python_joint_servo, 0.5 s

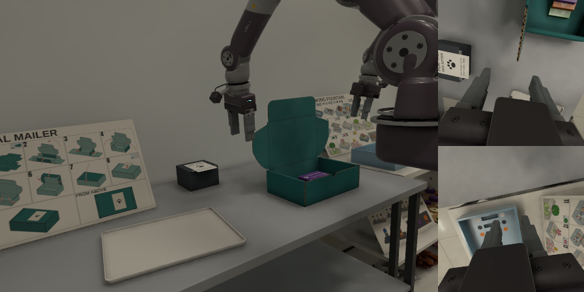R joints 23 40 12 77 15 46 -125, 536 -357 1002, 15 15 -98, 99 1 15, 35. L joints 8 33 14 89 15 38 -109, 528 210 1008, 14 -13 -98, -99 -1 -14, 66. Torso joints 759. Base. Camera -204 709 1153, 85 -48 -20, -50 -86 -7
right.servo_j([0.409, 0.706, 0.213, 1.345, 0.260, 0.812, -2.178])
right.gripper.move(0.035)
left.servo_j([0.139, 0.571, 0.252, 1.553, 0.262, 0.660, -1.910])
left.gripper.move(0.066)
torso.move(0.759)
base.move(0.000, 0.000, 0.000)

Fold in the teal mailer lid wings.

right.servo_j([0.411, 0.708, 0.213, 1.343, 0.260, 0.813, -2.180])
left.servo_j([0.138, 0.571, 0.252, 1.554, 0.261, 0.660, -1.908])
base.move(0.000, -0.001, 0.000)
